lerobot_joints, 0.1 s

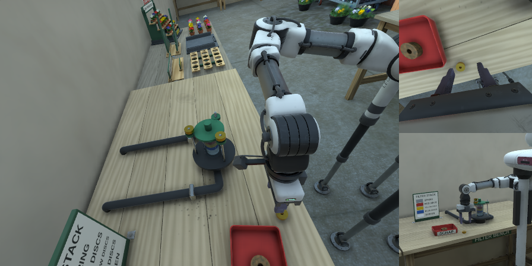R joints 14 102 -91 109 101 -84 88, 594 312 77, 0 1 -100, 12 -99 0, 53. Torso joints 569. Base. Camera 673 526 534, 23 -68 -70, -97 -14 -19
{"j1.pos": 13.8, "j2.pos": 102.4, "j3.pos": -91.2, "j4.pos": 109.5, "j5.pos": 101.1, "j6.pos": -84.5, "j7.pos": 88.0, "grip.pos": 48, "t1.pos": 568.9, "forward.pos": 0.0, "left.pos": 0.0, "turn_left.pos": 0.0}

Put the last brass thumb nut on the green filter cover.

{"j1.pos": 11.3, "j2.pos": 100.9, "j3.pos": -92.5, "j4.pos": 110.3, "j5.pos": 99.1, "j6.pos": -83.6, "j7.pos": 86.7, "grip.pos": 48, "t1.pos": 568.8, "forward.pos": -0.1, "left.pos": 0.0, "turn_left.pos": 0.0}
